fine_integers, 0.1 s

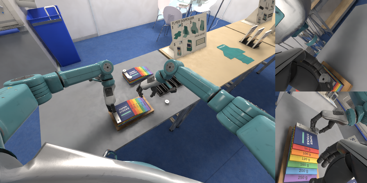R 479 45 117, 0 0 -100, -13 99 0, 39, tips 15 20 124, 21 74 126, 4 74 125. L 382 222 82, 0 0 -100, 88 48 0, 22, tips 18 -27 125, 21 -64 126, 4 -64 125. Base. Camera 105 16 636, 60 13 -79, 21 -98 0
47881,4526,11737,1982,-31328,-23,3917,1465,1976,12396,2119,7394,12574,398,7392,12545,38223,22224,8225,16078,26955,-30,2163,1816,-2720,12467,2100,-6384,12551,379,-6382,12492,0,0,0

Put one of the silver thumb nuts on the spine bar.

47893,4538,11736,1983,-31331,-23,3960,1462,1969,12397,2123,7395,12572,405,7471,12581,38087,22164,8206,9255,29985,-17,2615,1704,-2472,12417,2100,-6733,12550,379,-6741,12493,4,-15,1
